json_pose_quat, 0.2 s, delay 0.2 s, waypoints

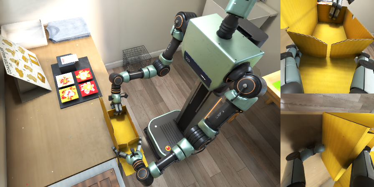R 546 -106 17, 24 51 -82, -13 86 50, 13, tips 0 -14 126, 12 16 130, -12 15 129. L 557 106 21, 2 -91 -42, -100 -2 -1, 126, tips 0 85 140, 12 -79 144, -12 -76 146. Base. Camera 700 421 1028, -30 -49 -82, -90 43 7
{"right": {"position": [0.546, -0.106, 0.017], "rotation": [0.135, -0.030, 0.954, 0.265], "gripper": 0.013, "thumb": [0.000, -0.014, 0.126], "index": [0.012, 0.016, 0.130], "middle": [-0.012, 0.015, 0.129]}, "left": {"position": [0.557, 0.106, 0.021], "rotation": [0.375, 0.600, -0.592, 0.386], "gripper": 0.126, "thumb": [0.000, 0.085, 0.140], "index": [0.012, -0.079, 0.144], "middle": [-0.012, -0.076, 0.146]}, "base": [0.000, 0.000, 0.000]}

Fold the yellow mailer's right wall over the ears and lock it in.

{"right": {"position": [0.544, -0.104, 0.016], "rotation": [0.124, -0.027, 0.956, 0.265], "gripper": 0.000, "thumb": [0.000, -0.003, 0.122], "index": [0.012, 0.005, 0.124], "middle": [-0.012, 0.005, 0.125]}, "left": {"position": [0.559, 0.105, 0.022], "rotation": [0.369, 0.603, -0.590, 0.390], "thumb": [0.000, 0.076, 0.144], "index": [0.012, -0.076, 0.145], "middle": [-0.012, -0.068, 0.149]}, "base": [0.000, -0.001, 0.000]}
